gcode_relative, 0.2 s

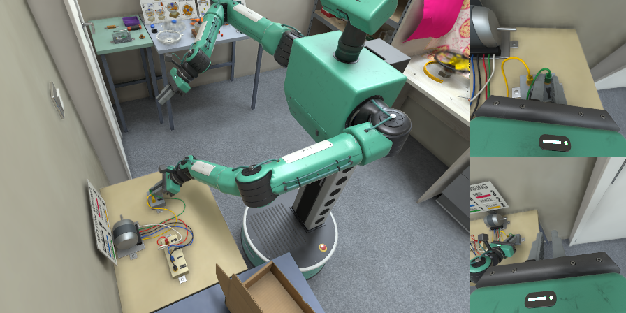R 582 -343 319, 76 -1 -65, -1 -100 1, 16. L 712 -129 49, 75 -21 -63, -27 -96 0, 14. Base. Camera 750 586 1034, -32 -58 -75, -90 43 5

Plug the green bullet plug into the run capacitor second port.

T1 G91 G1 X-0.3 Y0.0 Z0.2
T2 G91 G1 X0.0 Y0.0 Z0.0 A0.0 B0.0 C0.0 S24.9
